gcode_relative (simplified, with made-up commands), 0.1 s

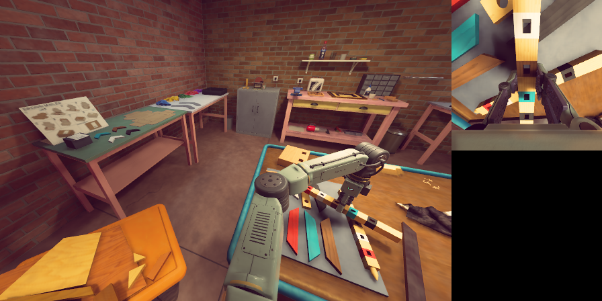R 719 -411 72, -1 -1 -100, 75 -66 0, 31. Base. Head 7 31. Camera 245 11 588, 85 11 -52, 13 -99 0

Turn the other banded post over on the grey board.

G91 G1 X0.8 Y-0.4 Z-0.7 A0.0 B0.0 C4.4 S0.0
